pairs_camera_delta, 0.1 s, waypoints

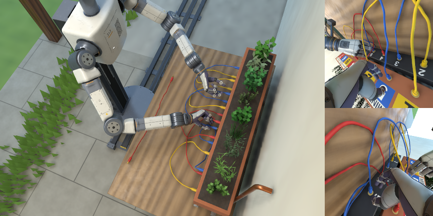R 265 92 1437, 82 53 20, 35 -76 55, 29, tips 15 21 125, 24 65 126, 7 65 126, -10 40 66, -21 39 60. L 326 -106 1404, 96 28 -6, 27 -94 -20, 27, tips 15 -26 124, 24 -68 125, 6 -68 125, -10 -40 66, -21 -39 59. Base. Camera 1422, -10 -42 -90

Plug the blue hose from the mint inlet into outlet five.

R: position x=+0 y=-3 z=+0 rotation rx=-3.6 ry=+1.1 rz=-0.6 grip=-8 thumb thumb_x=+0 thumb_y=+4 thumb_z=-1 index index_x=+0 index_y=-3 index_z=+0 middle middle_x=+0 middle_y=-3 middle_z=-1 ring ring_x=+0 ring_y=+0 ring_z=+0 little little_x=+0 little_y=+0 little_z=+0 | L: position x=+0 y=+0 z=+0 rotation rx=-0.3 ry=-0.3 rz=+0.4 grip=+1 thumb thumb_x=+0 thumb_y=+0 thumb_z=+0 index index_x=+0 index_y=+0 index_z=+0 middle middle_x=+0 middle_y=+0 middle_z=+0 ring ring_x=+0 ring_y=+0 ring_z=+1 little little_x=+0 little_y=+0 little_z=-1 | base forward=+0 left=+0 turn_left=+0.0
